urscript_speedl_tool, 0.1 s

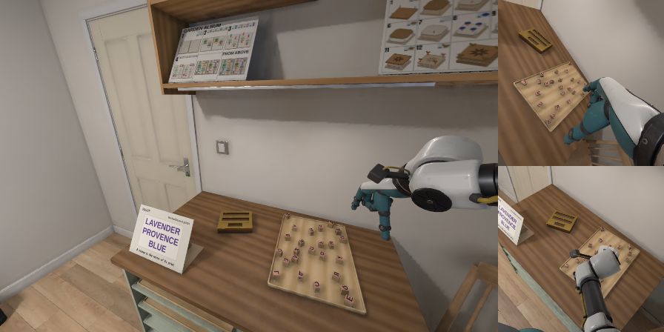R 309 300 394, 0 100 0, -8 0 100, 72, tips 15 -12 123, 15 106 124, 6 44 74, -10 40 66, -22 39 59. Base. Head -4 19. Camera 1504, 0 36 93, 100 0 0

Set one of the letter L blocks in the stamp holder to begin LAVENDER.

speedl(in_tool([0.000, 0.000, 0.000, 0.00, 0.00, 0.00]), a=5)
rq_move(64)
set_thumb([0.000, 0.000, 0.000])
set_index([0.000, 0.000, 0.000])
set_middle([0.000, 0.000, 0.000])
set_ring([0.000, 0.000, 0.000])
set_little([0.000, 0.000, 0.000])
set_base([0.038, -0.107, 0.63])
set_head([0.00, 0.00])
